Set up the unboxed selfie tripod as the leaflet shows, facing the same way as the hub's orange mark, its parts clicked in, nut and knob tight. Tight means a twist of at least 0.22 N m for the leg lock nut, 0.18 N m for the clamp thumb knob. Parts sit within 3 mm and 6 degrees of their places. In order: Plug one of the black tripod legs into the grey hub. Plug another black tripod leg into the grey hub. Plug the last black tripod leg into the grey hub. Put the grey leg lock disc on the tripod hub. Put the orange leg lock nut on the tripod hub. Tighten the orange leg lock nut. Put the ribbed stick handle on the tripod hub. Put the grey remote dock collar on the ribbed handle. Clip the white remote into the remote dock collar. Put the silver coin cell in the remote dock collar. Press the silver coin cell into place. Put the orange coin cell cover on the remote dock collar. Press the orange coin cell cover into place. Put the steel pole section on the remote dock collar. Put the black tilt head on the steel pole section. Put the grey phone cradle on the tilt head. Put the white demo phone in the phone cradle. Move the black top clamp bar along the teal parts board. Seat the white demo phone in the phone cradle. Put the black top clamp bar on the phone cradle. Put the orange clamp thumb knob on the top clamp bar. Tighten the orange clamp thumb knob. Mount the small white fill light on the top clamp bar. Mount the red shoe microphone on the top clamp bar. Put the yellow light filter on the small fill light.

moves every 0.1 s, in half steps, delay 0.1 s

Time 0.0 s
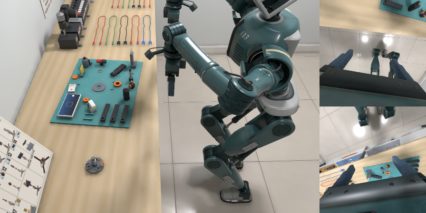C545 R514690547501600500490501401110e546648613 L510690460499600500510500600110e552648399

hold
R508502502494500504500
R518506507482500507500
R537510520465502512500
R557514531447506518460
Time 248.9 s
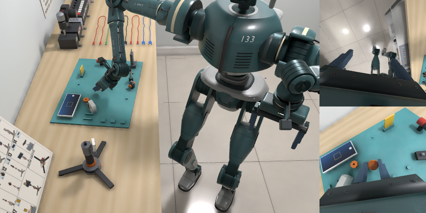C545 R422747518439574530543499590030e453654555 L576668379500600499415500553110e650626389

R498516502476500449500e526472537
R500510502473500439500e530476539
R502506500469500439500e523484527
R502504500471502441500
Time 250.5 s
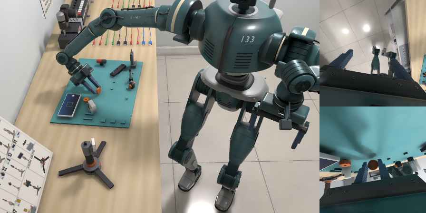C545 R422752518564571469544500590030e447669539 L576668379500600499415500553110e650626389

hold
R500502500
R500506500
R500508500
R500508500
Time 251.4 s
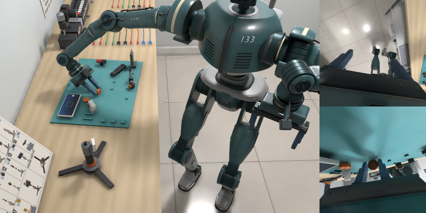C545 R422754518564571469544500590030e447670538 L576668379500600499415500553110e650626389

hold
hold
hold
hold
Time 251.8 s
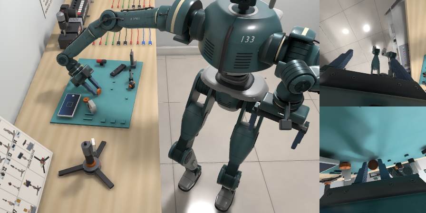C545 R422754518564571470544499590030e447670539 L576668379500600499415500553110e650626389

hold
R500500500500500500512
hold
hold
hold
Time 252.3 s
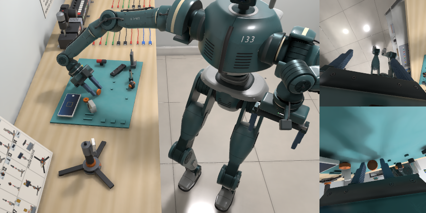C545 R422754518564571470544499590042e447670539 L576668379500600499415500553110e650626389

R500500500502500504500
R500500500507500514500
R500498502515498529500
R500498502520498541500
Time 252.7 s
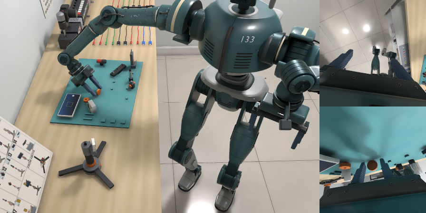C545 R422754518559576473544499590042e447667541 L576668379500600499415501553110e650626389

R500498502524500549500
R502498500527500557500
R502498498531498563500
R500498498529498563500e527458533
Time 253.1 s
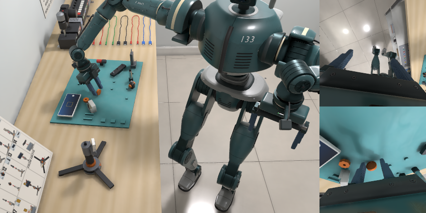C545 R422753519525596490544498590042e454654556 L576668379500600499415501553110e650626389

R500500498525500557500e510464508
R502502498526500555500
R504502498526500553500
R502500496526500553500
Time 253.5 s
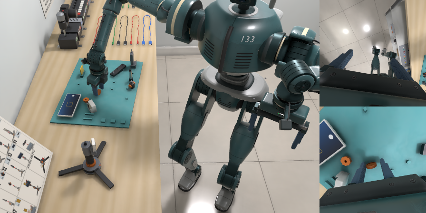C545 R423753518484598509543499590042e457647560 L576668379500600499415501553110e650626389

R500502498526500555500
R500502496527500561500
R500500496524498553500
R500498496516498539500
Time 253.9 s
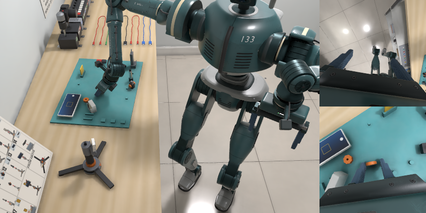C545 R424754517444578528543499590042e452656553 L576668379500600499415501553110e650626389

R500500498509500522500
R502502498504502508460
R500500500502500502460
R498498502500500500460
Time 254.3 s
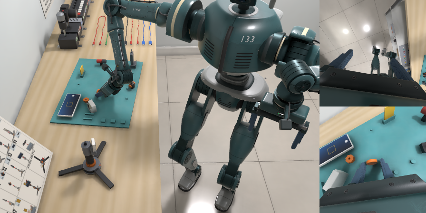C545 R424754517436571531544500590042e451660550 L576668379500600499415500553110e650626389

R500500502
hold
hold
R500500500500500500461
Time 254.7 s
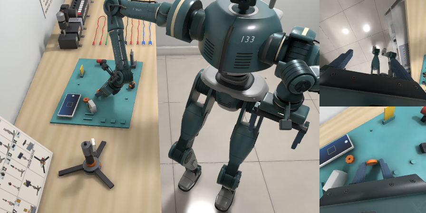C545 R424754517436571531543500590035e451660551 L576668379500600499415500553110e650626389

hold
hold
hold
R500496500498500492500
R498492500495500484500
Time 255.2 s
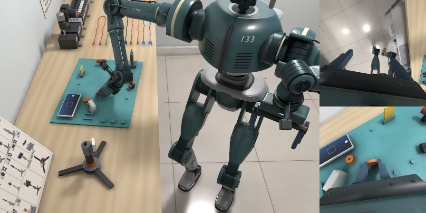C545 R424754517437571531543500590029e451660551 L576668379500600499415500553110e650626389

R500490500485500469500
R502492500480500457500
R504494500474500447500
R504496498473502441500
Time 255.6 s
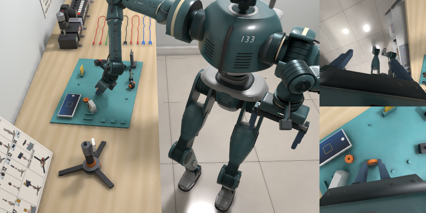C545 R425752517457587522543498590029e454652556 L576668379500600499415500553110e650626389

R502496498471502441500
R502496498472500445500
R502496500472500445500e504506506
R502496498473500443500
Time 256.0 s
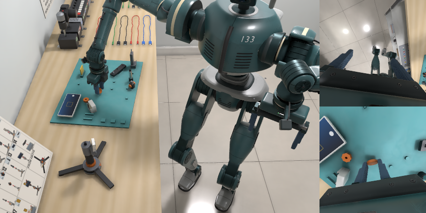C545 R425751517496600503543499590029e457645560 L576668379500600499415500553110e650626389

R504496496471500439500
R504496496469500437500
R502496496469500439500
R500500498470500445500
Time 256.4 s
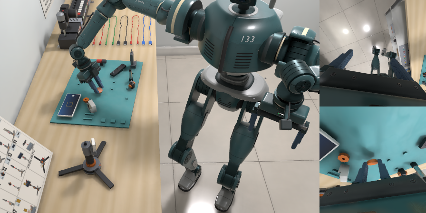C545 R425750517544587480543499590029e452655554 L576668379500600499415500553110e650626389

R500506498478500455500
R498510500485502469500
R500510500493502484500
R500506502496500494500
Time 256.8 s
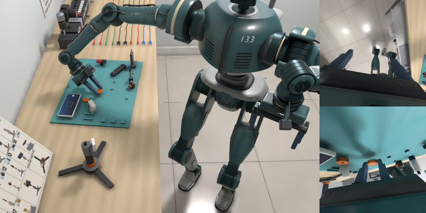C545 R424751517563572470544499590029e448665544 L576668379500600499415500553110e650626389

hold
R500500500
hold
hold
R500504500
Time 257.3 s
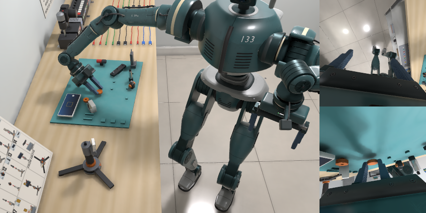C545 R424752517564570470543500590029e448668543 L576668379500600499415500553110e650626389

R500508500
R500510500
R500508500
R500508500
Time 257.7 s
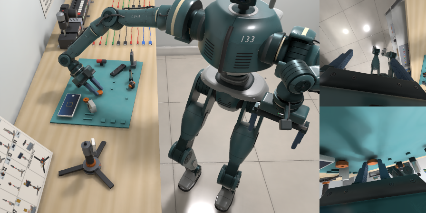C545 R424753517564570470543500590029e448669542 L576668379500600499415500553110e650626389

R500508500
R500508500
R500508500
R500510500
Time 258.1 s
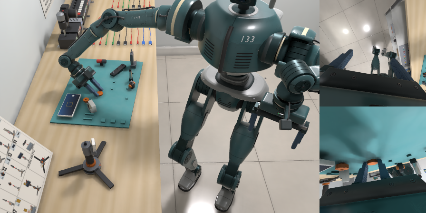C545 R424755517564570469543500590029e448670541 L576668379500600499415500553110e650626389

R500500500
hold
hold
hold
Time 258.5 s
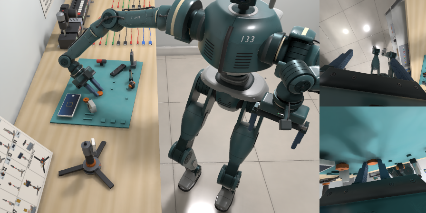C545 R424755517564570470543500590029e448670541 L576668379500600499415500553110e650626389

hold
hold
R500500500500500500513
hold
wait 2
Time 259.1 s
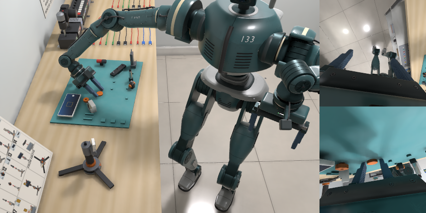C545 R424755517564570470543500590042e448670541 L576668379500600499415500553110e650626389

R500496500
R500488500
R498478500504500506500
R498472502505498518500
